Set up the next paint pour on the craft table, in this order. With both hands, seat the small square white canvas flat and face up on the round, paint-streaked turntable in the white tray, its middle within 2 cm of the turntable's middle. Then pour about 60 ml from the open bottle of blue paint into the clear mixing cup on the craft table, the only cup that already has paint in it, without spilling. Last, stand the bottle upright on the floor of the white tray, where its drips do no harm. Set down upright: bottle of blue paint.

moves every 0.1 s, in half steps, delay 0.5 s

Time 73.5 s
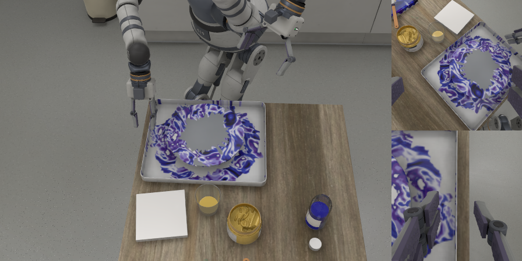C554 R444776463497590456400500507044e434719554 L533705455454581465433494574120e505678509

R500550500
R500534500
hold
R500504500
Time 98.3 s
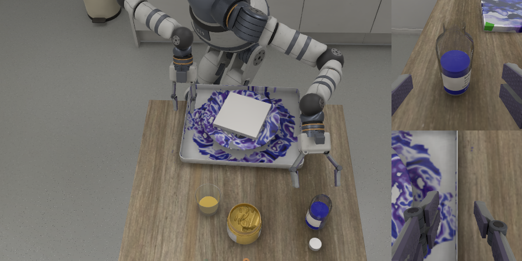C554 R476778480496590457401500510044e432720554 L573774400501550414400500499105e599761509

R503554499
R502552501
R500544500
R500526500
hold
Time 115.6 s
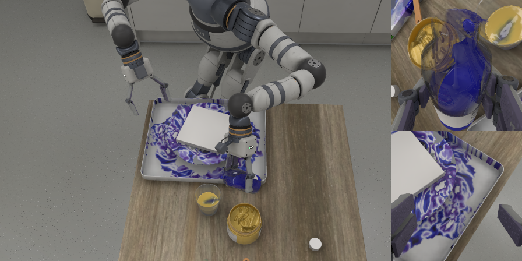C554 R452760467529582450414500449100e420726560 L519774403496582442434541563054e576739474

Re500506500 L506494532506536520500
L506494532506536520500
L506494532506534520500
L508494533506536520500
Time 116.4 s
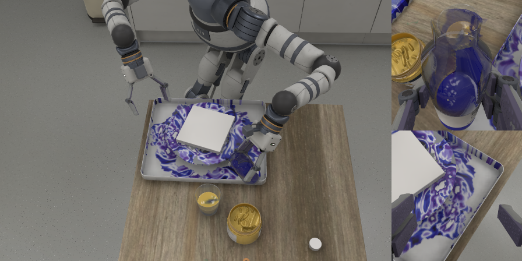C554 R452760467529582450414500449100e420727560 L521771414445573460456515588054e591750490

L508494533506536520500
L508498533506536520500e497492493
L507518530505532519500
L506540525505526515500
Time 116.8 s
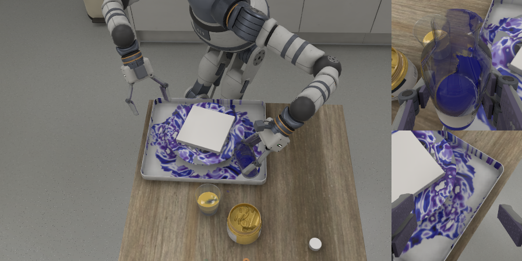C554 R452760467529582450414500449100e420727560 L523770421428565477476507597054e592754492

L505560515504516509500
L501564505
L502554501
L500538500
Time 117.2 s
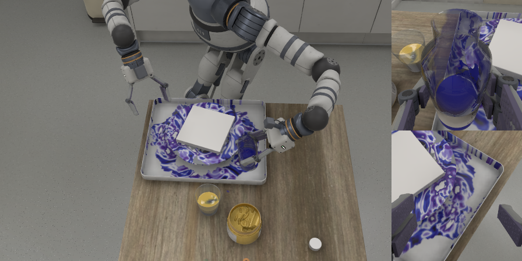C554 R452760467529582450414500449100e420727560 L524769427416555498498501600054e592754491

L502520501
hold
hold
hold
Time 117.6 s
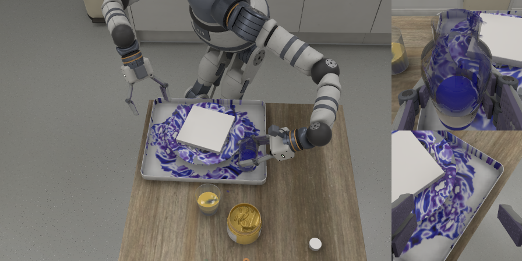C554 R452760467529582450414500449100e420727560 L525780430413549507508500600054e591756491

hold
hold
hold
hold
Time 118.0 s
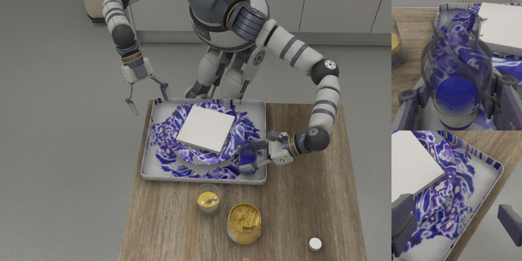C554 R452760467529582450414500449100e420727560 L525784430413550507508500600054e591756491

hold
L500502500498500499530
hold
hold
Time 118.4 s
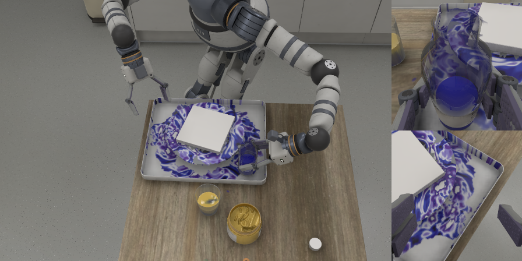C554 R452760467529582450414500449100e420727560 L525784430414550507508500600054e591756491

hold
L500500500500500500500
L500500500
hold
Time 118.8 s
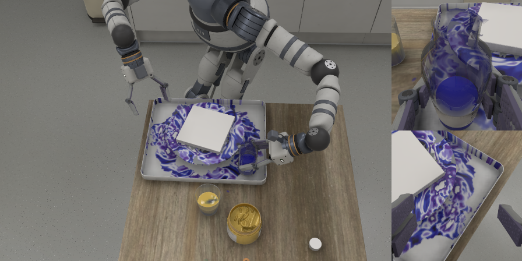C554 R452760467529582450414500449100e420727560 L525784430414550507508500600054e591756492

L513492498
L527480498
L545466495
L557456495
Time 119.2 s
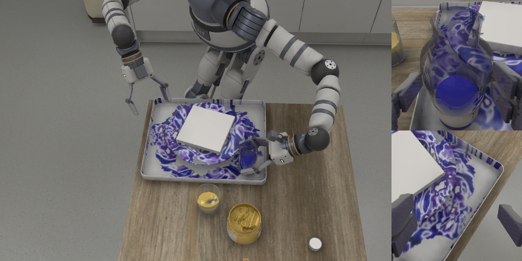C554 R452760467529582450414500449100e420727560 L525784430414550507508500600084e591756492

L560446494
L559440496
L547444496
L535456496
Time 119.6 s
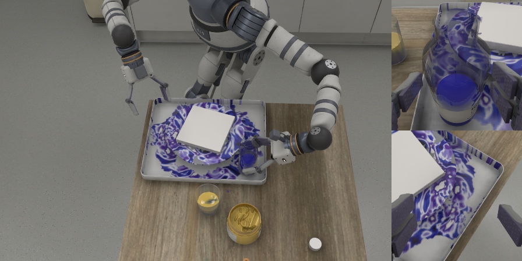C554 R452760467529582450414500449100e420727560 L527782430414550506508500600084e591756492

L518476497
L507490500
hold
hold
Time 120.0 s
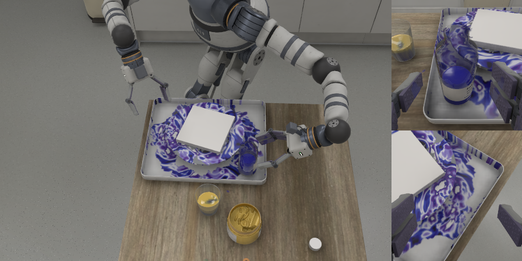C554 R452760467529582450414500449100e420727560 L540771429414550506507500600084e592754492

hold
hold
hold
hold
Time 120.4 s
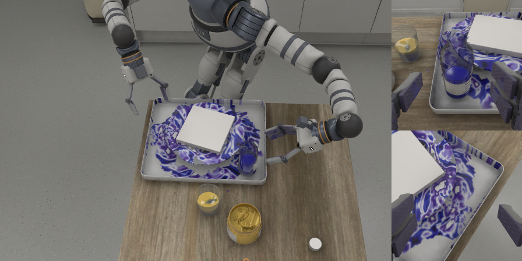C554 R452760467529582450414500449100e420727560 L543767428414550506507500600084e591753491

hold
hold
hold
hold
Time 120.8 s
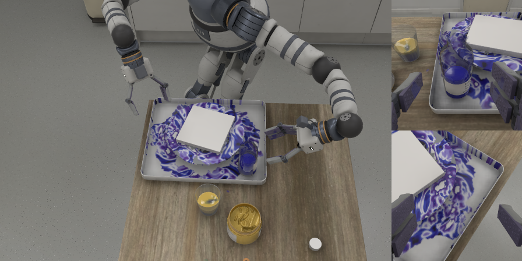C554 R452760467529582450414500449100e420727560 L543767429414550507508500600084e591753491

hold
hold
hold
hold
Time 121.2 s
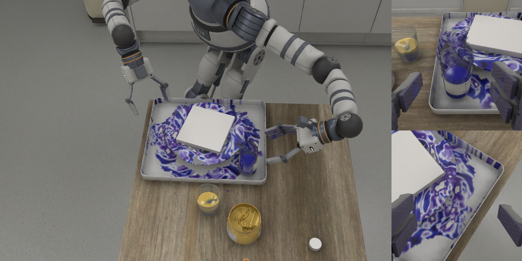C554 R452760467529582450414500449100e420727560 L543767429414550507508500600084e591753491

hold
hold
hold
hold
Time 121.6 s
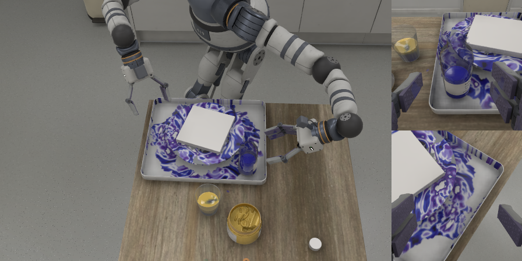C554 R452760467529582450414500449100e420727560 L543767429414550507508500600084e591753491

hold
hold
hold
hold
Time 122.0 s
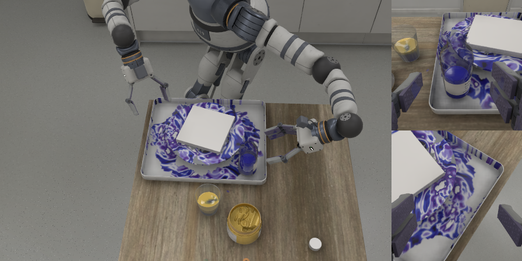C554 R452760467529582450414500449100e420727560 L543767429414550507508500600084e591753491

done
